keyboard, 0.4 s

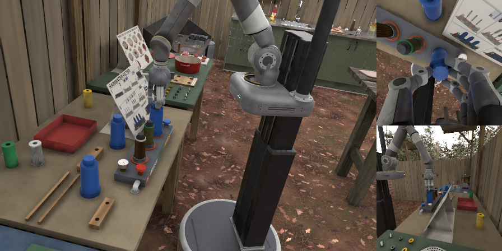R -73 599 1277, 0 100 0, -21 0 98, 36, tips 0 -27 176, 30 21 177, 0 32 179, -30 18 177. Base. Camera 813, 6 48 87, 99 -12 0

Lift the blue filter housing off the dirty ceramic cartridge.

> d2 r1 w1 q46 x15
